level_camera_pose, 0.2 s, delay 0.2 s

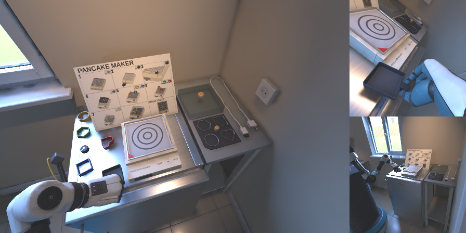R -197 568 156, -4 100 9, 91 0 41, 3, tips 15 34 124, 16 59 125, 6 44 64, -10 41 57, -22 41 52. Base. Camera 1503, 0 77 64, 100 0 0
R451642289496600509591500541003t500500500i500500500m500500500r500500500l500500500 B500500500

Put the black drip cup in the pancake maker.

R470642279502600503592497539000t501515495i502487495m500501499r499501499
